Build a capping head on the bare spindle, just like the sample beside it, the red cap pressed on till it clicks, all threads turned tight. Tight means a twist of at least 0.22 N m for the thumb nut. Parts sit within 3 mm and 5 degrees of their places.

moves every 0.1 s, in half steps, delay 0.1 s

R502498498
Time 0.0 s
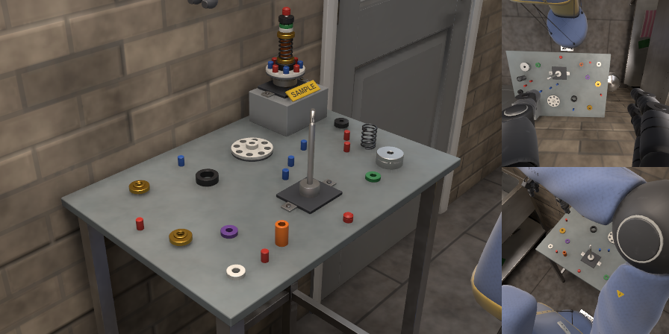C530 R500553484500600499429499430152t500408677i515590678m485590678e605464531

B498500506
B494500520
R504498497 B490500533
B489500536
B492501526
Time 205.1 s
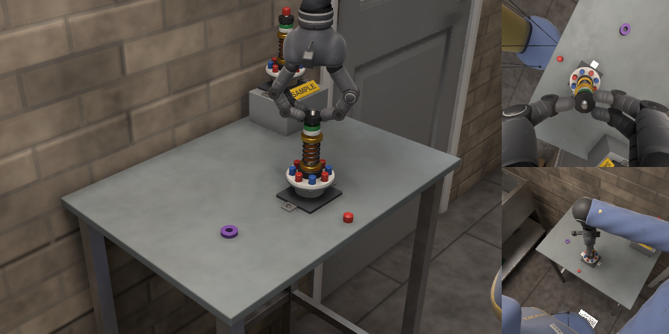C530 R527626520500600500404500527026t500472659i515521660m485520660e598533604

R500502502
hold
hold
R498504502
R501502504
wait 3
R498504500500496500500t500506497m500495497e489484486
R496504501500488500500t500502499i500498499m500498499e495466481
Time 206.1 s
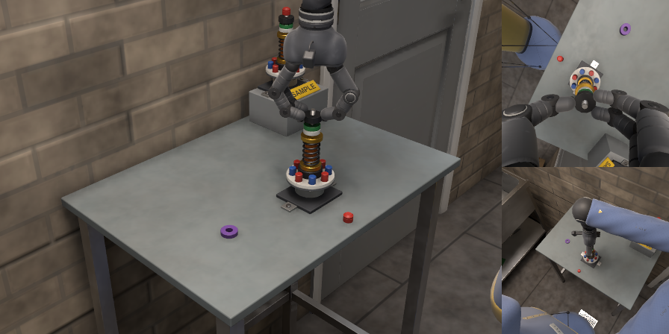C530 R527626520500600500404500527025t500473659i515521660m485521661e598533604

R496504501500460500500t500499500i500501500m500501500e506426466
R496504501500432498500t500498500i500503500m500502500e507418462
R498504502500416498500t500497500i500504500m500504500
R499504504498408500500t500496500i500505500m500505500e499474484
R499504506498406500500i500506500m500508500
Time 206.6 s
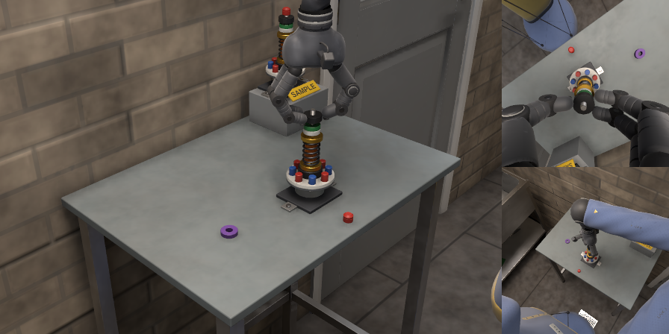C530 R526626519500600500403500474032t500469659i515524660m485523660e600520599

R499502504498404500500i500504500m500505500e499476484
R500502502500404498500t500501500
R501502504500404498500t500503500
R499502504500404500500e497476482
R499502504498404500500
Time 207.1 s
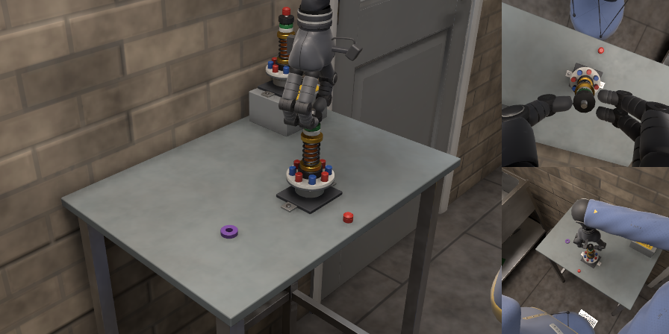C530 R526626520500600500460500408037t500469659i515528660m485529661e602516597

R500502502500404500500e497474482
R500504502500404500500
R500502502500404498500e496474480
R501502504500404498500
R501502504500404500500e498474480
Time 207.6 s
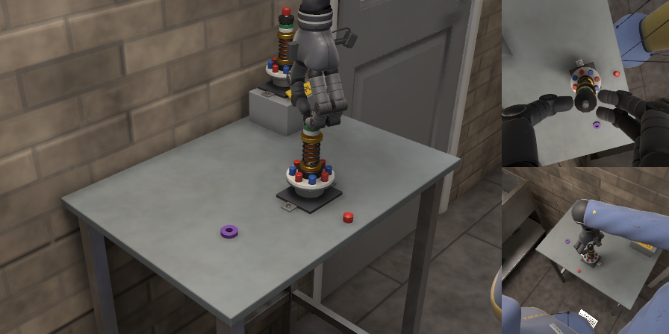C530 R526626520500600500547500412036t500470659i515528660m485529661e603511595

R500502502498404500500
R500502502498404498500e496476478
R499504504500404498500
R499504504500406500500e496474476
R498502502498404500500
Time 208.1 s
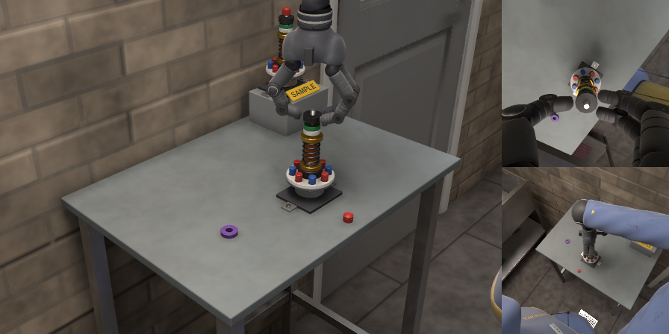C530 R526626520500600500598500482036t500470659i515528660m485529661e604506592

R500502502498404500500
R501502504500404500500e496474476
R501502504500404500500
R499502504500404500500e497472474
R499504504498406500500
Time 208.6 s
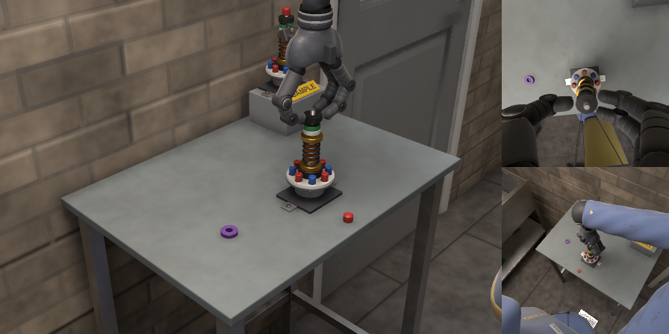C530 R526626520500600500575500566036t500470659i515528660m485529661e605501588

R501502504498404498500e497474474
R500502502500404498500
R500502502500404500500
R498504502498404500500e499474474
R499502504498406500500
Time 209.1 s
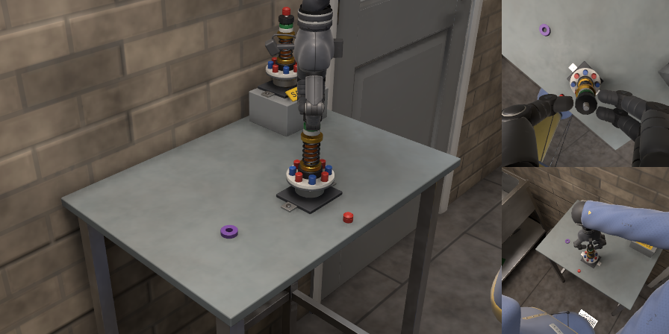C530 R526626520500600500494500600036t500470659i515528660m485529661e606495584

R501502504500406500500
R501502504500404500500e497474470
R499502504500426500500
R498502502498464500500
hold
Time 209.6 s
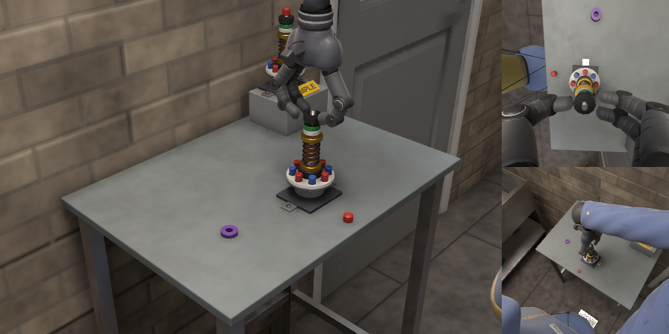C530 R526626520500600500426499567036t500470659i515528660m485529661e608490579

R501504504500500500500
hold
Ri500495500m500494500
R501502504500504498500
R501502504500508498500
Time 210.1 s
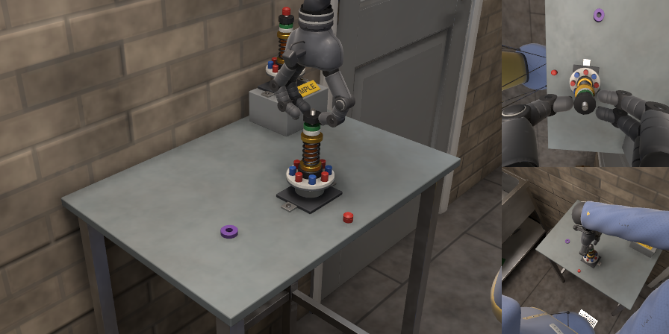C530 R527626520500600500426500567034t500470659i515526660m485526661e608490579

R501502504500510500500i500495500m500494499
R500504502500508500500i500495500m500494500
R500504502500508500500i500495500m500499500
R498502502500528500500t500502500i500500499m500499500
R500502502500564500500t500504499i500499499m500497498e492506501
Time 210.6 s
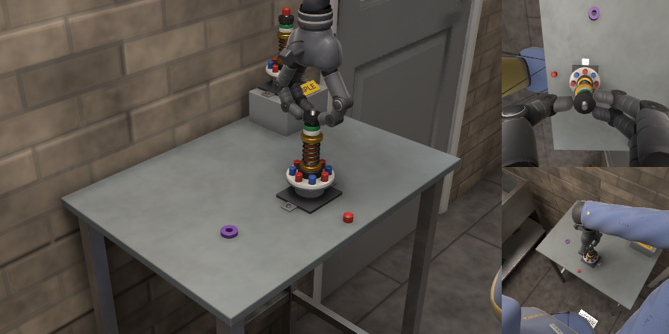C530 R527626520500600500432500574029t500470659i515521660m485522661e607490580

R500504502500590500500t500507497i500497498m500494497
R501504504500598502500t500508497i500495498m500492496
R501502504500598502500t500506497e491514508
R500502502500600500500t500507498i500494498m500491497
R500502502500600500500e489514504
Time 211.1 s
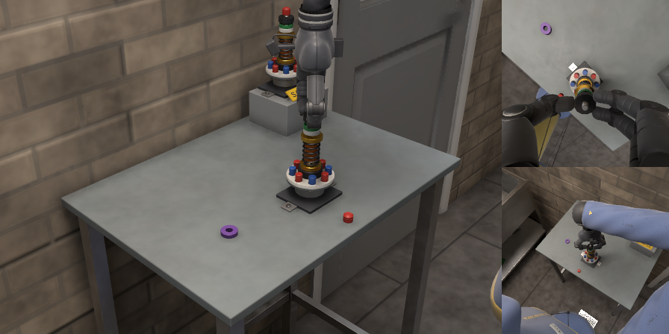C530 R527626520500600500509500600026t500473658i515521660m485522660e607495584

R500502502500598502500
R500504502500598502500t500507497m500491496
R498504500500598500500e484514503
R498504500500598500500
R498504500500600500500e486512502
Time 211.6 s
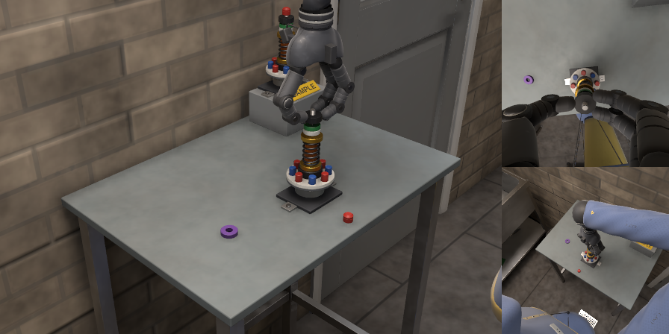C530 R527626520500600500585500552026t500473658i515521660m485522661e606501588

R498502500500598502500
R498502500500598502500
R498504500500598500500e486514500
R496504501500598500500
R496502501502598502500
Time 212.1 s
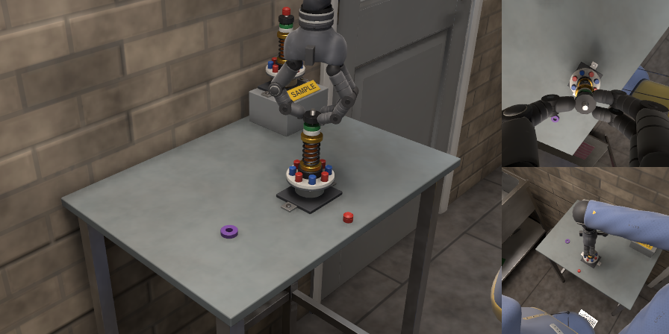C530 R527626520501600500593499463026t500473658i515521660m485522661e605506592

R496502501502598502500e486510499
R496502501500596500500
R496502501500596500500e487508498
R494502501500594502500
R494502503502594502500
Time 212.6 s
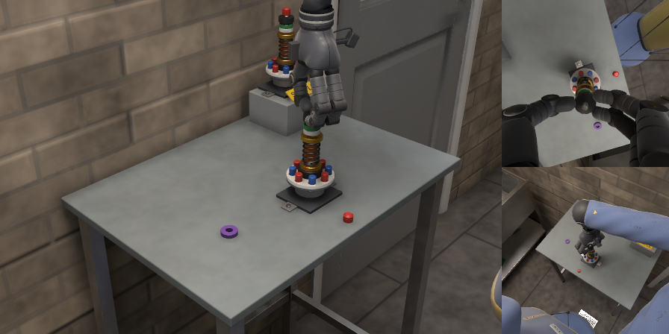C530 R527626520500600500528500404026t500473659i515521660m485522661e603511595

R494502503500594500500e485508497
R494502503500594500500
R496502503500594500500
R497502505502594500500e485508495
R497502505502596500500
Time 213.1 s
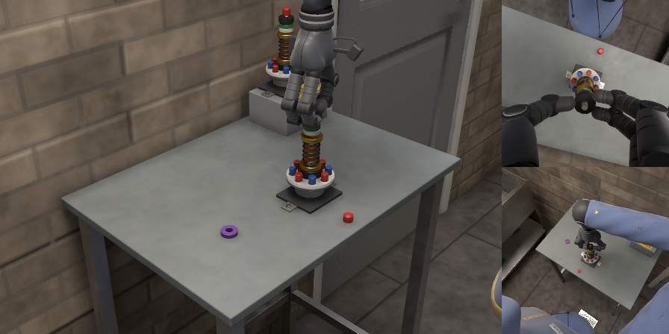C530 R527626520500600499443500418026t500473659i515520660m485521661e602516598

R497502505500594502500e489506496
R497502505500592502500e492494491
R499502504500592500500e494472479
R499502504500592500500e495474481
R499502504500588500500
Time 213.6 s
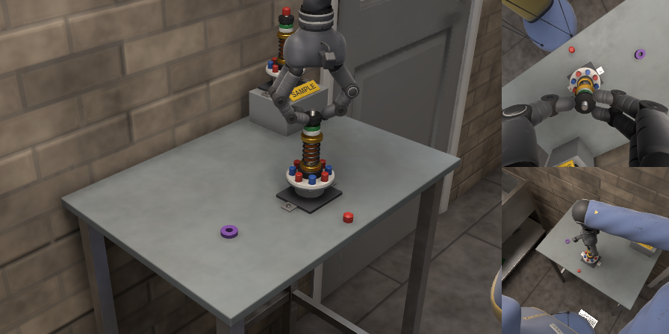C530 R527626520500600500400500491026t500473659i515520660m485521661e602517598

R499502504500554500500
R499502504500520500500
hold
hold
R499502504500496500500t500506498i500495498m500494497e495478483
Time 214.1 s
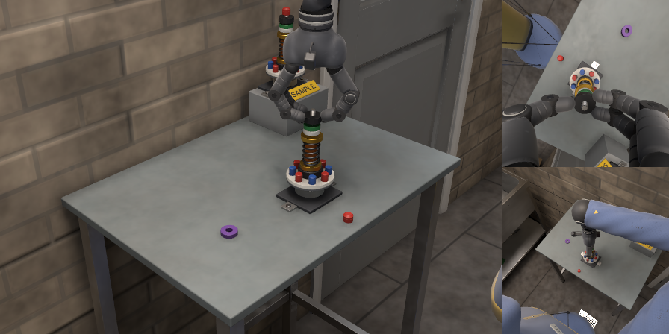C530 R527626520500600500403500524026t500473659i515520660m485521661e602517598

R499502504500486500500t500502499i500498499m500498499e499460474
R501502504500458498500t500499500i500501500m500501500e503452469
R501502504498430498500t500498500i500502500m500503500e501460471
R499502504498416500500t500497500i500504500m500504500
R499502504498408500500t500496500i500505500m500505500e496476480
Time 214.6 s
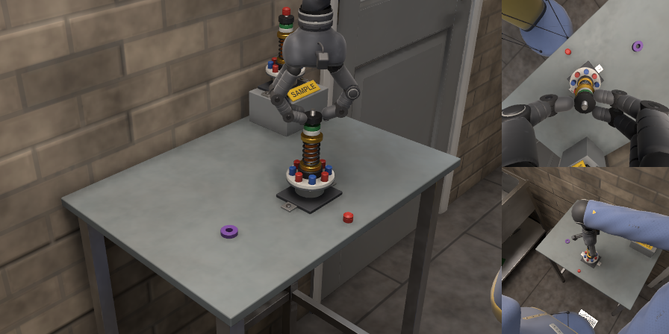C530 R527626520500600500401500487029t500470659i515522660m485523661e604510594

R501504504500406498500t500496500i500506500m500506500
R500502502500404500500t500499500i500505500e496474476
R498502502500404500500t500502500m500502499
R500502502500404500500e496474476
R500504502498406498500
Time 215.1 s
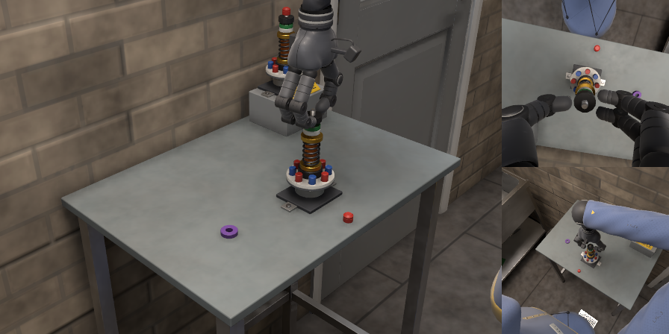C530 R527626520500600500448500415038t500468659i515528660m485528660e605505591

R499502504498406498500t500501500
R499502504500408500500e494492489
R501502504500410500500
R501504504500408500500e496480480
R498502502500408500500
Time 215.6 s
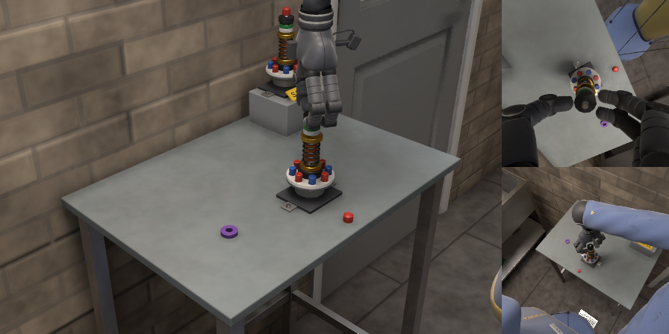C530 R527626520500600500531500405036t500470659i515529660m485528660e605503590

R500502502498406498500e495474474
R501502504498404498500
R499502504500404500500e497474474
R498504502500404500500
R500504502500404500500e497474472
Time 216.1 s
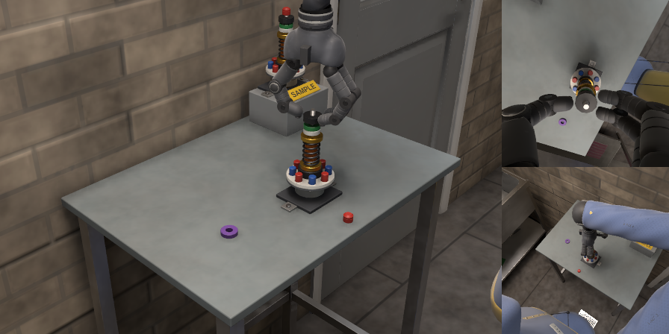C530 R527626520500600500594500465036t500470659i515529660m485528660e606497586

R498502502498404500500
R501500504498404498500e499472472
R501502504498404498500
R499502504500404500500e497472470
R499504504500406500500
